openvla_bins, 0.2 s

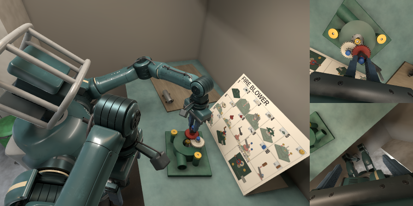R -65 175 449, -1 74 67, -26 64 -72, 110. L 162 97 784, 0 74 67, -49 -59 65, 22. Base. Camera 733, 1 -75 -67

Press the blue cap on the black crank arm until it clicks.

128 128 128 128 128 128 255 128 128 128 128 128 128 51 128 128 128
